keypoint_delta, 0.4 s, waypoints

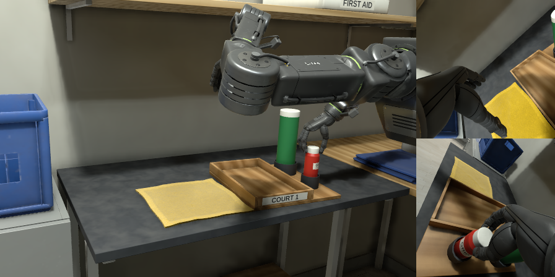R 339 334 1201, -1 100 -4, -100 -1 5, 35, tips 12 15 105, 18 62 105, 3 62 105, -11 55 102, -23 57 92. L 69 146 1070, 0 100 0, 46 0 -89, 81, tips 13 10 103, 18 -89 104, 3 -90 105, -11 -90 102, -24 -88 86. Base. Camera 468, 1 25 97, 100 -4 0

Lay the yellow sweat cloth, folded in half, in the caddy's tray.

R500459501522500498477500500t501490500i500512500m500512500r500519500l500517500 L500500500
